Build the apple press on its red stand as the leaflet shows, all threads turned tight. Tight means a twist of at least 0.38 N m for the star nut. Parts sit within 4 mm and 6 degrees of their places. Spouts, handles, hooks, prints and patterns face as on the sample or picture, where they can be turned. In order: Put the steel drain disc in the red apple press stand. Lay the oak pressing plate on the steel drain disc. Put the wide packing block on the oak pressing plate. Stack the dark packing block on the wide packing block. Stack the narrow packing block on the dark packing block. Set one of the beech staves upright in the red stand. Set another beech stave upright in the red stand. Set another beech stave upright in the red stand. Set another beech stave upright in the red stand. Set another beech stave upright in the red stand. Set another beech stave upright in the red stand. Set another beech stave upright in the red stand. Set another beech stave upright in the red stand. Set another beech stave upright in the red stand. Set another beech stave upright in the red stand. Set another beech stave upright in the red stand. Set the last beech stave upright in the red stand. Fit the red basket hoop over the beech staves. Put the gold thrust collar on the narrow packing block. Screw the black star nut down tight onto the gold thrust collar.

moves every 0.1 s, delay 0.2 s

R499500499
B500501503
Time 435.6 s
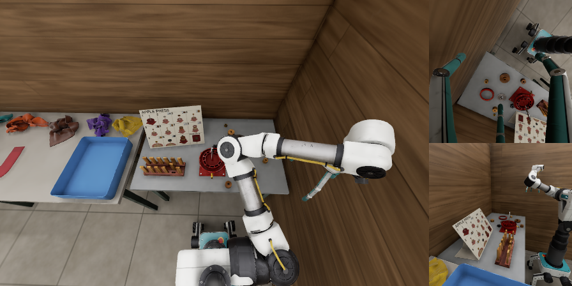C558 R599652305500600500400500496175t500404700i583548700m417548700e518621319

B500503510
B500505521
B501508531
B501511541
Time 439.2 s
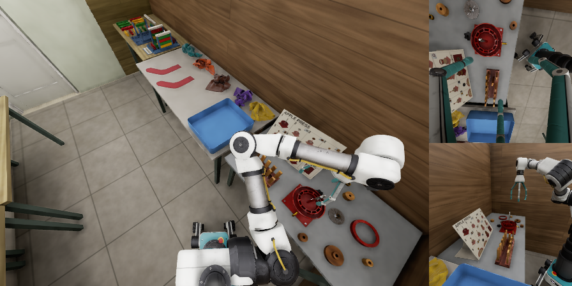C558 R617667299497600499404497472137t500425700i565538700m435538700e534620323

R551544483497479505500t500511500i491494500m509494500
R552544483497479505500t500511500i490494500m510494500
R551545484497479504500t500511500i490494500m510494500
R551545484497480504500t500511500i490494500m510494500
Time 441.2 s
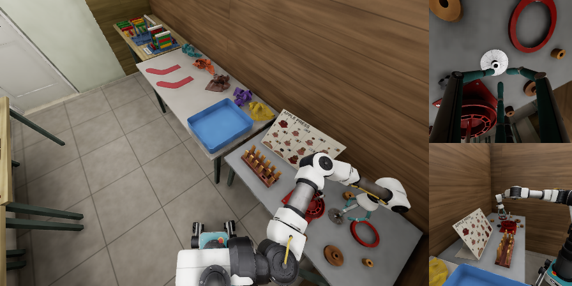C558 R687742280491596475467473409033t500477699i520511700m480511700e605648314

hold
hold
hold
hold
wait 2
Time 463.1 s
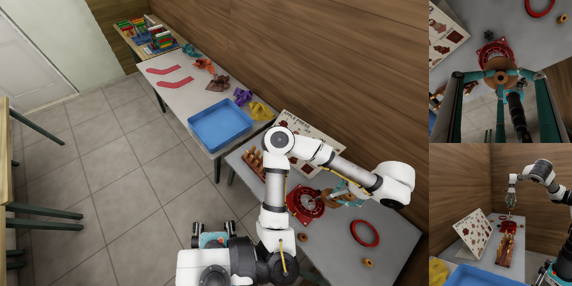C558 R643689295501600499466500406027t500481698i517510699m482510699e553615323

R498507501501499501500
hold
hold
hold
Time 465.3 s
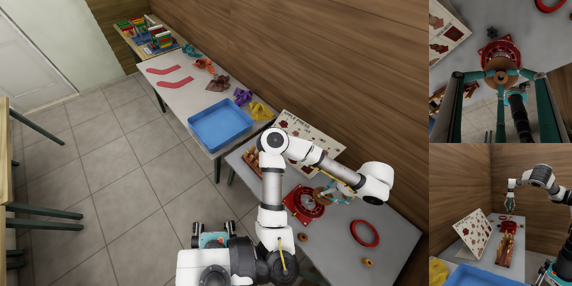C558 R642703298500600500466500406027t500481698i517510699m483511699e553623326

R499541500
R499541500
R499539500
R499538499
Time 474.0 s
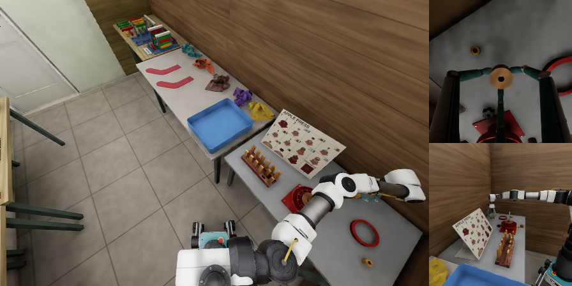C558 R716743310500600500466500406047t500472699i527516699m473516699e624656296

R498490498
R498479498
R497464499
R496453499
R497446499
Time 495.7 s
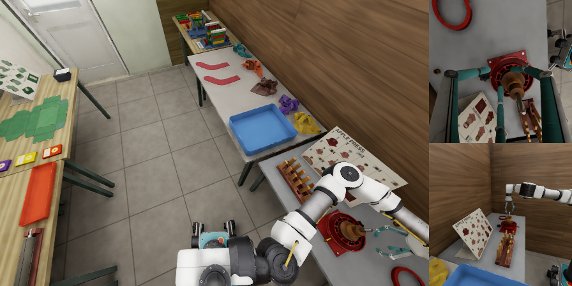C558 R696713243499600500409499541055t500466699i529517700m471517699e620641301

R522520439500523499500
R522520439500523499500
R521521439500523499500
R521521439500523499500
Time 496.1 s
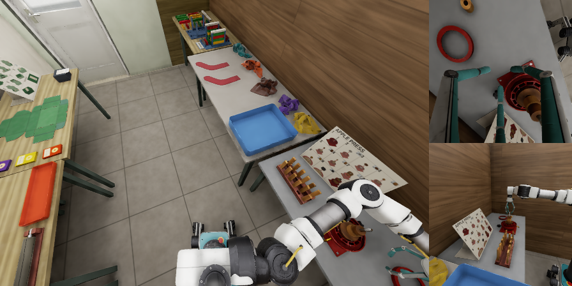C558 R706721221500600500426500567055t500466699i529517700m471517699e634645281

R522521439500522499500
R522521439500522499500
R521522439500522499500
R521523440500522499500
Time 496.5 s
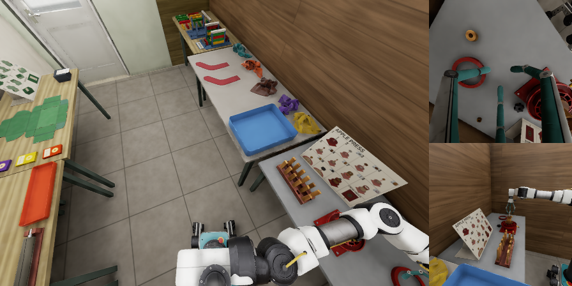C558 R713727204500600500443500582055t500466699i529517700m471517699e640648267

R520524441500520499500
R519525444500517499500
R515524454500511499500
R510521467500506499500
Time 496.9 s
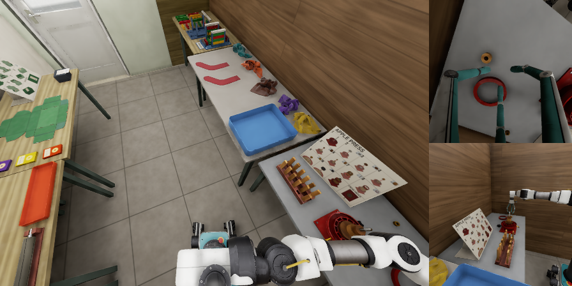C558 R721736182499600500467500594055t500466699i529517700m471517699e645655237

R504517482
R500513493500501499500
R498508499
hold
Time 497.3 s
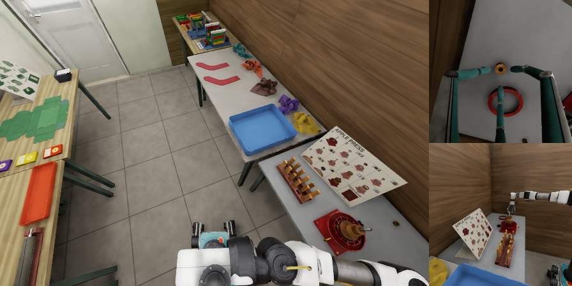C558 R724742174500600500472500596055t500466699i529517700m471517699e644659221

hold
hold
R495509502t500502500i498499500m502499500
R495519502t500503500i495497499m504498499
R495528502t500509498i487493497m512493497
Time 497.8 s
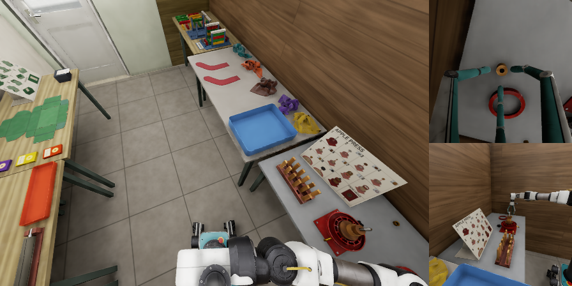C558 R725743173500600500473500596055t500466699i529517700m471517699e644660220

R496530501t500501500i497498500m502499500
R496526502i503502501m498501501
R496519502
R496511502m497502501
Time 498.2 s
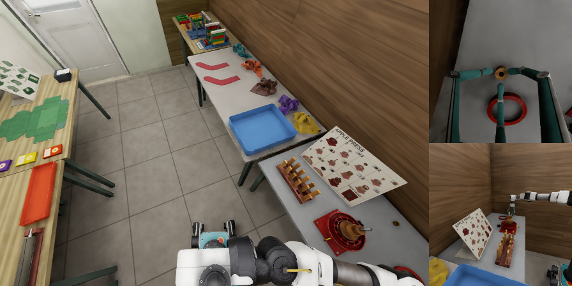C558 R724751173500600500473500596037t500473698i520512698m479512698e643662218

hold
hold
R495499502
hold
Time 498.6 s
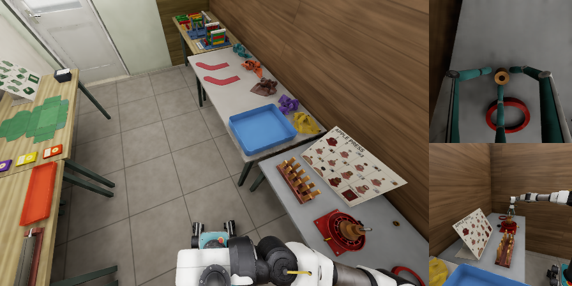C558 R725756174500600500473500596049t500469699i527516699m473516700e643665215

hold
hold
Rt500504500i496497500m505497500
hold
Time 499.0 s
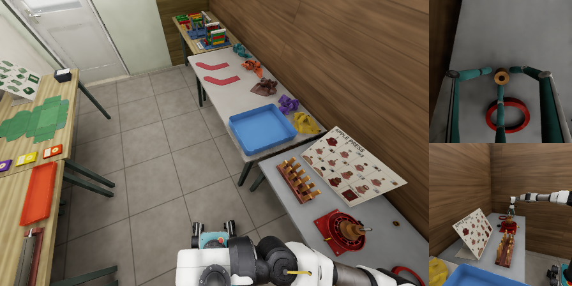C558 R725756174500600500473500596049t500469699i527516699m473516700e643664216

Rt500504500i496497500
Rt500504500i496498500m505497500
Rt500504500i496498500m505497500
Rt500504500i496498500
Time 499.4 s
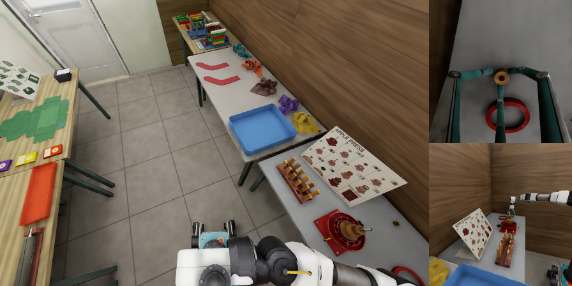C558 R725756174500600500473500596039t500473699i523513699m478513700e643664216

Rt500504500i496498500m505497500
Rt500504500i496498500m505497500
Rt500502500i496498499m504498499
Rt500509497i487492495m513493495
Rt500516494i478487491m522488490
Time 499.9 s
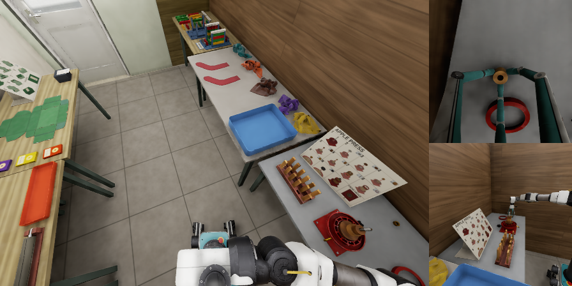C558 R725756174500600500473500596030t500478700i519511700m483510700e643664216

Rt500519493i475486490m524486489
R495495502t500518494
R495488502t500517495
R496479502
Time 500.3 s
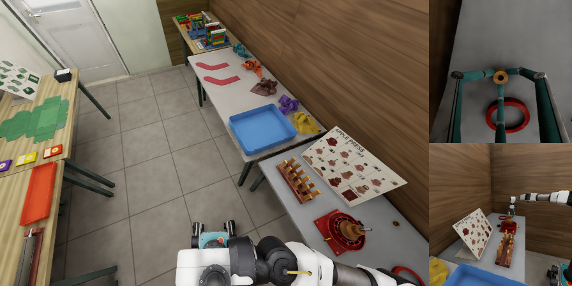C558 R725756174500600500473500596027t500480698i518510699m484510699e643664216

R496471502
R496470501
R496474501
R496482501
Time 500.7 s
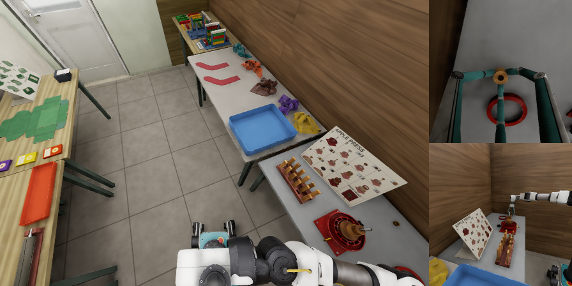C558 R724748174500600500473500596027t500480698i518510699m484510699e644661220

R496491501
hold
hold
hold
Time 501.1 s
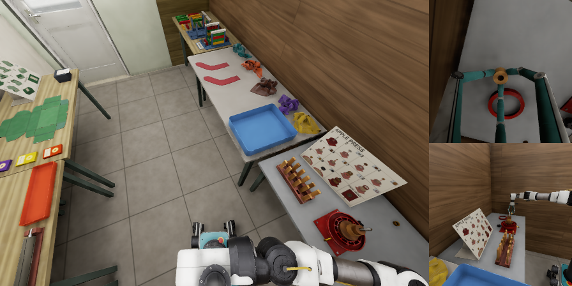C558 R724744174500600500473500596027t500480698i518510699m484510699e644660222

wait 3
R495499502
R495499503
hold
R496500502
hold
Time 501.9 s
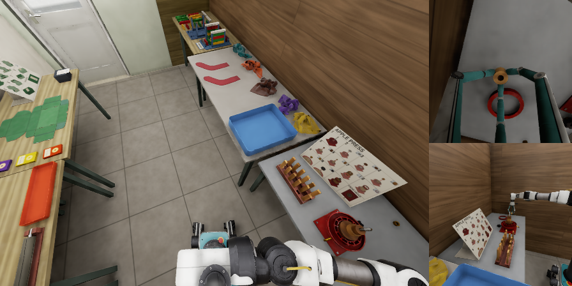C558 R724743174500600500473500596027t500480698i518510699m484510699e644659223

hold
hold
R493494510500504500500
R488487520500508500500
R482477534500513500500
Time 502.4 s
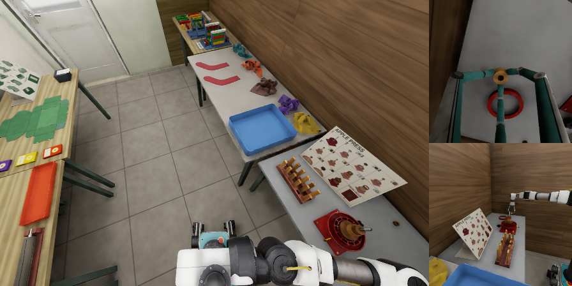C558 R723743175500600500473500596027t500480698i518510699m484510699e645659225

R477471544500516500500
R474467549500519500500
R472466552500520500500
R472465553500521501500e489488563
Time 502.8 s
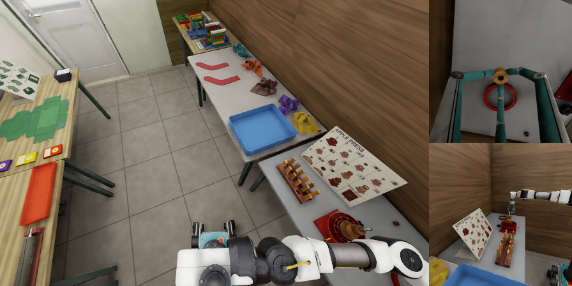C558 R718736185501600500487500599027t500480698i518510699m484510699e645654240

R472465553500521501500e486491556
R473466552500521501500e483493554
R473467553500521501500
R473467552500521501500t500516495i475487490m522485490
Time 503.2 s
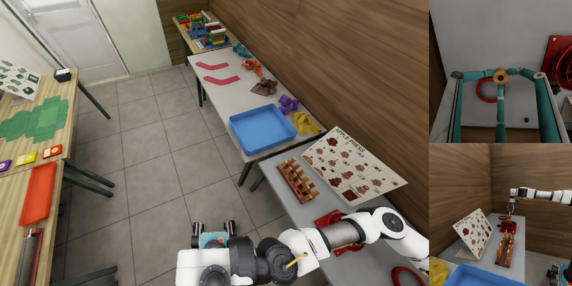C558 R708723204501600500515500599027t500480698i518510699m484510699e640648269

R473466552501521501500
R473466552501521501500
R473466552501521501500
R473467552500521501500
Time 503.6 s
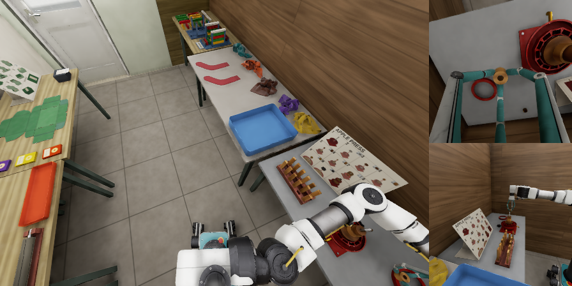C558 R701712219501600500535500594027t500479698i517511699m484509699e634645282

R473468552500521501500e471487536
R473468552501521500500e468480535
R473468552501520500500i476486490m524486490
R472471551501519500500e463471529
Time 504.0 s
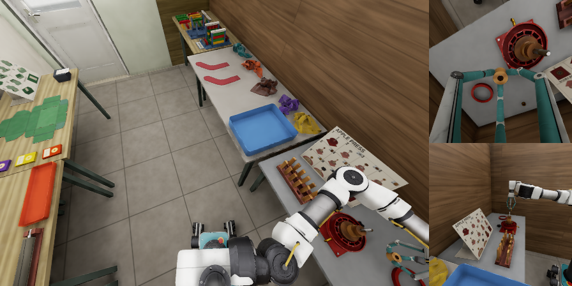C558 R691700239500600499560500580027t500479698i517511699m484509699e620640300

R474476549500516501500
R478485540500511501500
R483496529500506501500
R490505516
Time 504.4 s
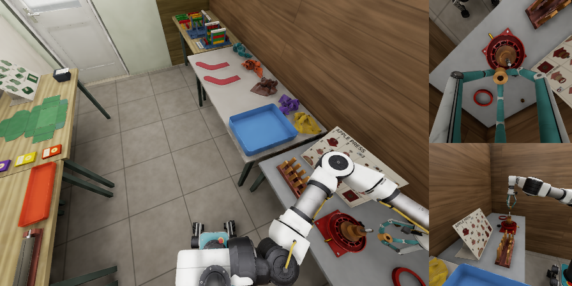C558 R683691256500600500574500567027t500479698i517510699m484509699e608633310

R495509506
hold
R499504499501500500500
hold
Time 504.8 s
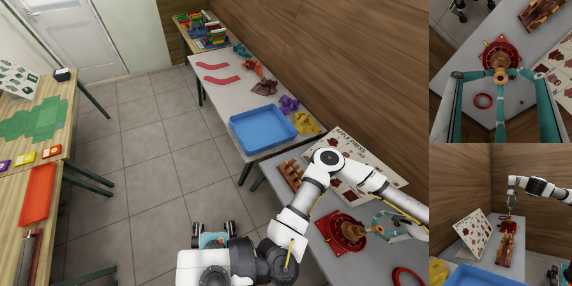C558 R681692260500600500576500565027t500479698i517510699m484509699e605634312

hold
hold
Ri476485490m524487490
hold
R500500498
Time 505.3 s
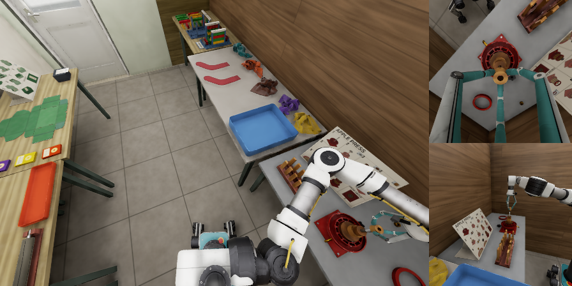C558 R681693260500600500576500565027t500479698i517510699m484509699e605634312

R501500497
hold
R500500497
hold
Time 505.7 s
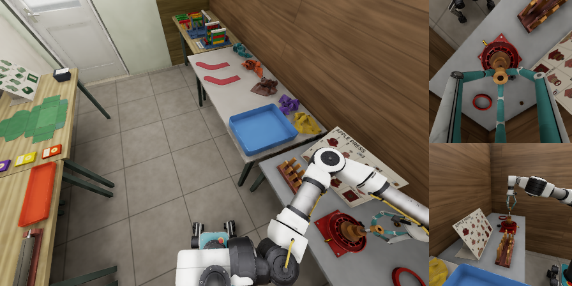C558 R681693260500600500576500565027t500479698i518510699m484510699e605634312

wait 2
R499501498
R500504498
R500506498
R500507498
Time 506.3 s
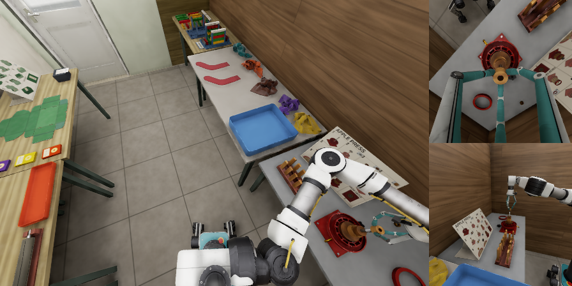C558 R681693259500600500576500565027t500479698i518510699m484510699e605634311

R499507499
R498507499
R498508499
R499507498
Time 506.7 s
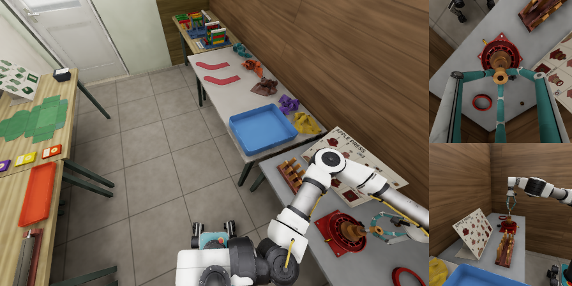C558 R681695259500600500576500565027t500479698i518510699m484510699e606635311

hold
R499502498
hold
hold
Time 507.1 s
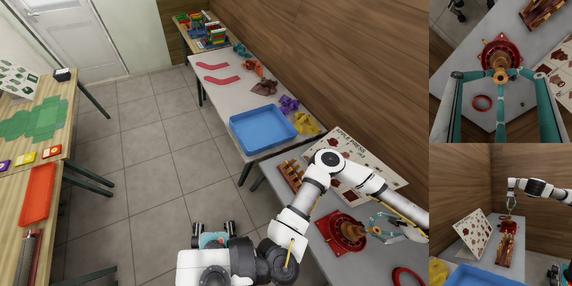C558 R681697259500600500576500565027t500479698i518510699m484510699e606635312

R499510499i475486490m523485490
R499521499
R499529499
R499531499
R499526499499500499500
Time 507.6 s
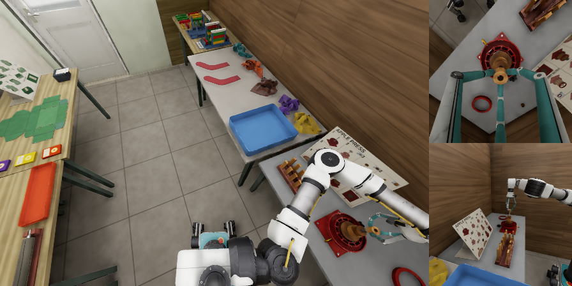C558 R681700259500600500576500565027t500479698i518510699m484509699e606636312

R498520499
R498513499
R499508499
R499505499
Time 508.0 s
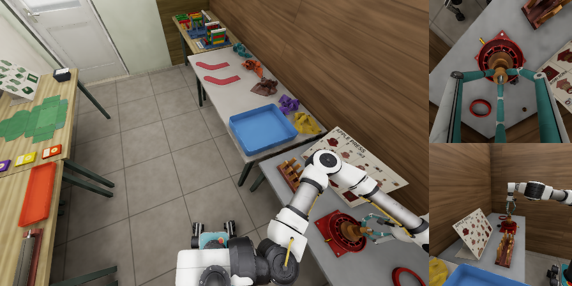C558 R681709259500600500576500565027t500479698i517510699m484509699e605640313

hold
hold
hold
R499501499
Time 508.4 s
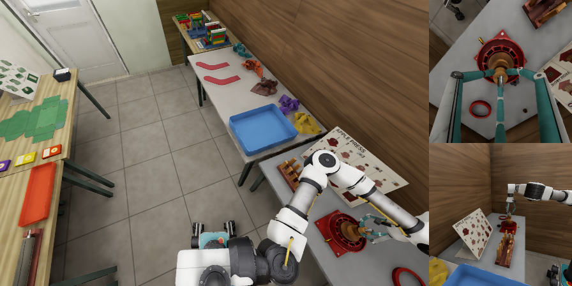C558 R681711259500600499576500565027t500479698i517510699m484509699e605641313

R499503499t500516496m524486490
R499505499
R499507499
R499500499
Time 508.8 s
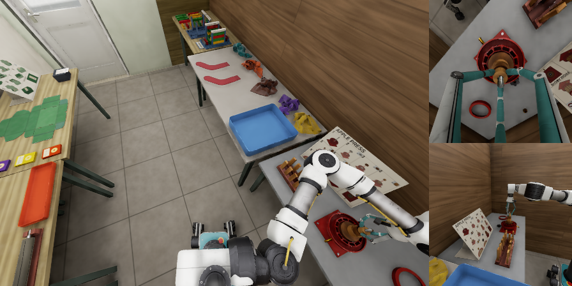C558 R682712259501600499576500565027t500479698i517510699m484509699e605641313

hold
hold
hold
hold
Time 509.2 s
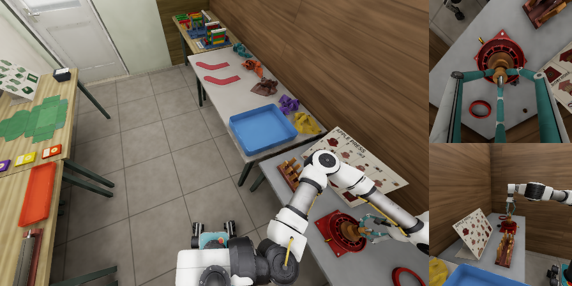C558 R682711259500600499576500565027t500479699i517510699m484509699e605641313

hold
Rt500509497i487492495m514493495
R499499498t500501500i499499500m501499500
Rt500499500i501500500m499500500
R499497498t500498500i501501500m499501500
R498487499501500500500t500498500i501501500m498501500
R498475499t500498500i501501500m498501500
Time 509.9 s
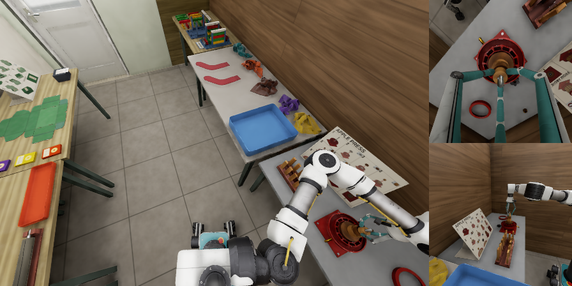C558 R682711259500600499576500565030t500478699i519510699m483510700e605641313

R497464502501502500500t500495500i505503500m493504500
R496461506501504500500t500496500
R494469517500506500500
R490482528500506501500
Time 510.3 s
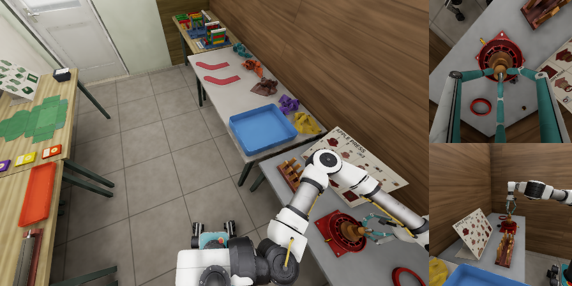C558 R681703259500600500576500565039t500473699i523513699m478512700e605637313

R483500542500508501500
R477513551500509500500t500499501
R472524556500510500500
R469529557501510500500
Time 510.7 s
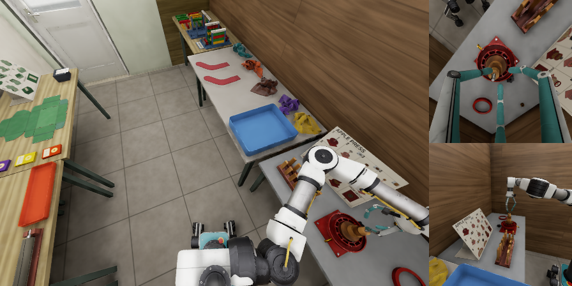C558 R678698270500600500581500558044t500472699i525514699m475514700e596637318

R469532557501510500500
R469533556501510500500
R469534556500509500500
R470534553500508500500
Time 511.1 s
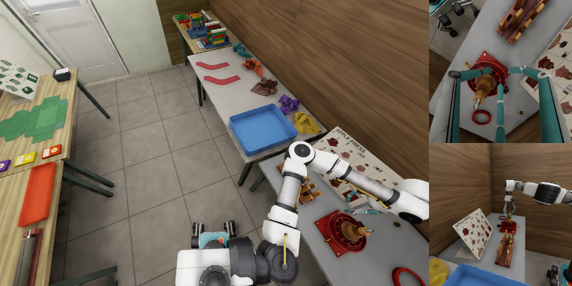C558 R668707289500600500588500548045t500471700i525514699m475514700e580645326

R475532544500506500500
R481528533501504500500
R489523518
R494517508
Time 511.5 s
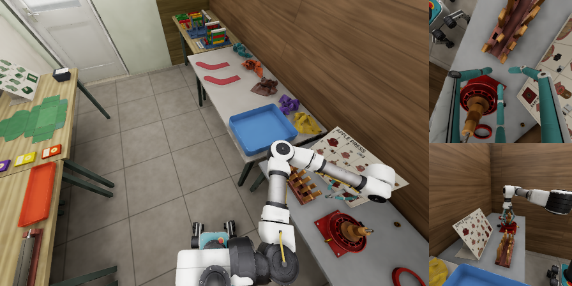C558 R659718306500600500591500540045t500471700i525514699m475514700e568652330

hold
hold
R499501499
hold
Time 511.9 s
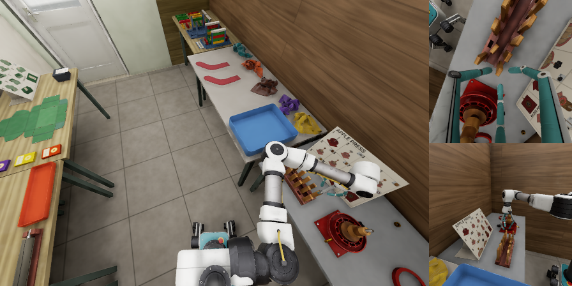C558 R657723309500600500592500539045t500471700i525514699m475514700e566654330

hold
R500509498t500506500i496498500m505498500
R500519498500501500500
R499527498t500506500i496498500m505498500
R499529499t500504500i496498500m504497500
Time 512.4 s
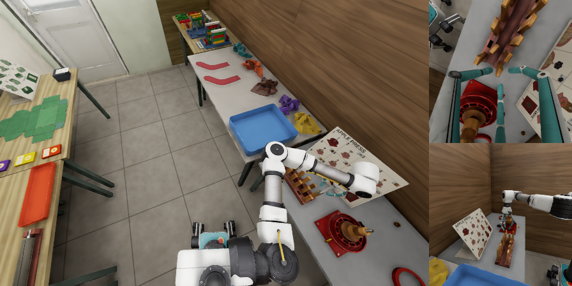C558 R657726309500600500592500539037t500475700i522513699m478513700e567655330

R499525499t500504499i497498499m503498499
R499519499t500510497i489494497m511493497
R499511499t500502500i499499500m502499500
Rt500498501m499501501
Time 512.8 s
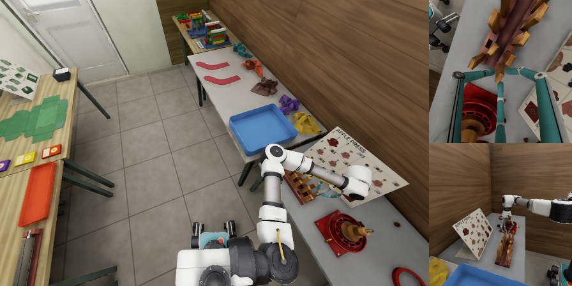C558 R657734309500600500592500539025t500482699i517510698m484509699e567660330

Rm495503502
hold
hold
hold
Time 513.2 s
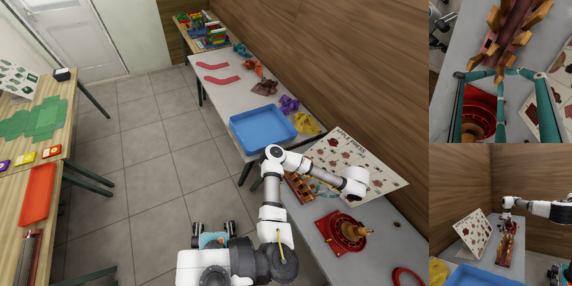C558 R657736309500600500592500539027t500480700i518510699m483510700e566660330

hold
hold
Rt500505500i496498501m505497500
hold
